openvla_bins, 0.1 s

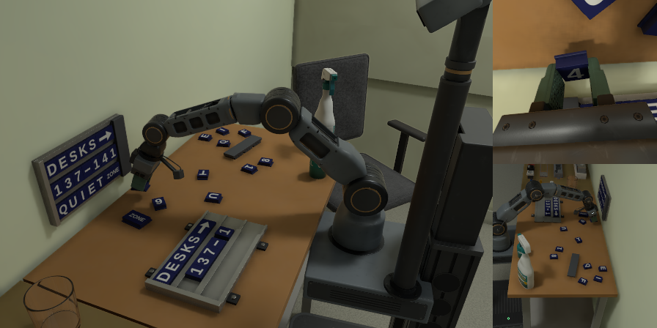R -312 52 1200, -38 77 50, -17 48 -86, 33. Base. Camera 690, 0 -87 -49

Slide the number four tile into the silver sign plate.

139 131 122 128 101 113 65 128 128 128
